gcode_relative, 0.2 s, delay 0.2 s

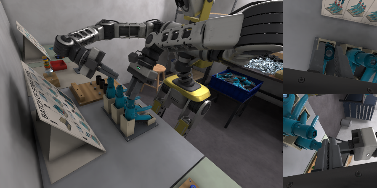R 430 -37 234, -69 54 -49, -55 6 83, 2. L 416 60 192, 47 0 -88, 0 -100 0, 19. Base. Camera 672 426 497, -54 -63 -56, -80 60 8

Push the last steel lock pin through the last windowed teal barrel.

T1 G91 G1 X-8.9 Y5.1 Z-38.0 A0.2 B-0.9 C0.8 S0.0
T2 G91 G1 X0.0 Y0.0 Z0.0 A0.0 B0.0 C0.0 S9.0
